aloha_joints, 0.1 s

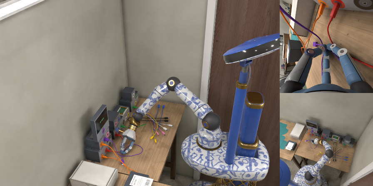R joints 39 61 44 98 35 32 63, 599 137 860, 24 79 -57, -17 -54 -82, 0, tips 0 -6 149, 7 4 150, -8 4 150. Torso joints 508. Base. Camera 140 1453 2189, 20 -82 -54, -98 -21 -4
[0.679, 1.057, 0.776, 1.714, 0.613, 0.556, 1.093, 0.00, 0.000, -0.006, 0.149, 0.007, 0.004, 0.150, -0.008, 0.004, 0.150, 0.508, 0.000, 0.000, 0.000]

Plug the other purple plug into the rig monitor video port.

[0.688, 1.012, 0.792, 1.743, 0.631, 0.553, 1.113, 0.05, 0.000, 0.010, 0.140, -0.014, -0.008, 0.136, 0.013, -0.008, 0.136, 0.508, 0.000, 0.000, 0.000]
